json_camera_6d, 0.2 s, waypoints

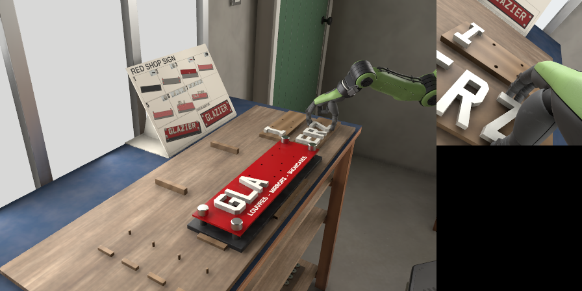R 364 -75 1344, -1 89 45, -84 -25 49, 64, tips 15 8 125, 24 88 125, 6 87 125, -10 41 59. Base. Camera 579, 1 -89 -45
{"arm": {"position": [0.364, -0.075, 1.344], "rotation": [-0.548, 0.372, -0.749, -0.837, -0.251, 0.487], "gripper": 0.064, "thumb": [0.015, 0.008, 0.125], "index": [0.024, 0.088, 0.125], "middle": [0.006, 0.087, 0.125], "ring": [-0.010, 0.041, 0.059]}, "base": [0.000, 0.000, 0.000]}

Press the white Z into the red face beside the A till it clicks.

{"arm": {"position": [0.364, -0.084, 1.339], "rotation": [-0.548, 0.379, -0.746, -0.837, -0.255, 0.485], "gripper": 0.049, "thumb": [0.015, 0.025, 0.124], "index": [0.023, 0.081, 0.125], "middle": [0.006, 0.076, 0.124], "ring": [-0.010, 0.042, 0.056]}, "base": [0.000, 0.000, 0.000]}
